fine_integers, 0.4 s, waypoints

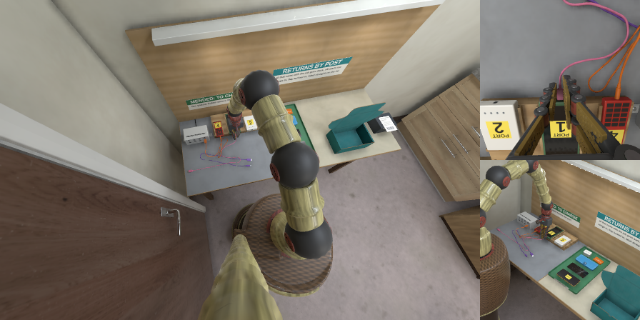R 587 307 53, 0 0 -100, -37 93 0, 10. Base. Camera 36 205 1054, 35 5 -93, 14 -99 0
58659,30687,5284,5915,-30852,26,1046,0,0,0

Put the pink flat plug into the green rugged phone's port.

58671,30675,5287,5925,-30846,16,2546,-5,-1,0
